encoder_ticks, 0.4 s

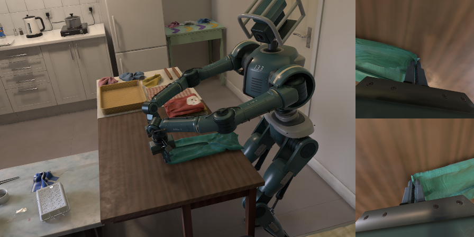R joints 76 7 -88 42 93 -84 -56, 566 -62 796, -18 14 -97, -98 -1 18, 5. L joints 76 7 -87 41 92 -84 -56, 571 64 796, -16 -14 -98, 99 0 -17, 5. Torso joints 349. Base. Camera 725 1251 1656, -16 -86 -48, -97 23 -9
2916,2128,1051,2525,3106,1091,1410,5,2914,2124,1061,2514,3091,1091,1408,5,349,0,0,2048

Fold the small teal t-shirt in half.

2922,2143,1054,2556,3105,1086,1426,6,2917,2149,1064,2566,3088,1093,1439,7,349,0,0,2048
